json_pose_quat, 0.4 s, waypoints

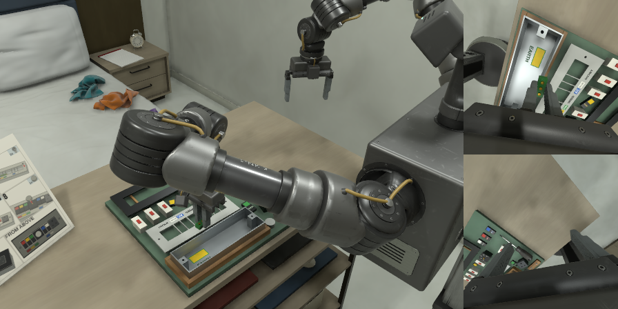R 510 -189 251, 0 0 -100, -62 -78 0, 110. L 449 301 109, 0 -1 -100, 100 9 0, 15. Base. Camera -124 779 848, 57 -58 -59, -71 -70 0
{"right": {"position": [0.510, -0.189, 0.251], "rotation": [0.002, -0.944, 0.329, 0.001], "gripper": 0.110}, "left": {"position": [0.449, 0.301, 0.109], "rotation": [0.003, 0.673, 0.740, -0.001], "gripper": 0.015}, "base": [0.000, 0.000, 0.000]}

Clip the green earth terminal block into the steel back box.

{"right": {"position": [0.511, -0.189, 0.251]}, "left": {"position": [0.424, 0.337, 0.075], "rotation": [0.000, 0.731, 0.682, 0.001], "gripper": 0.000}}
